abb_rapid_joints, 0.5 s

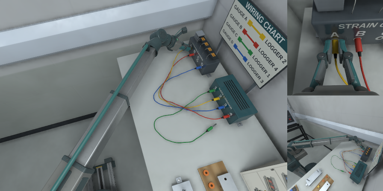R joints 43 90 269 271 133 57 63, 778 -866 54, -2 -82 -58, -100 2 0, 13. Torso joints 600. Base. Camera 159 -438 804, 45 -10 -89, -29 -96 -4
MoveAbsJ [42.9,89.7,269.1,271.1,133.4,57.0,62.7], vmax, fine, tool0;
g_MoveTo 12.5;
Set_torso [600.0];
Set_base [0.0,0.0,0.0];

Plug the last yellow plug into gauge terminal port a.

MoveAbsJ [42.9,89.6,268.8,270.7,132.6,56.5,63.2], vmax, fine, tool0;
g_MoveTo 0.0;
Set_base [0.1,0.0,-0.1];
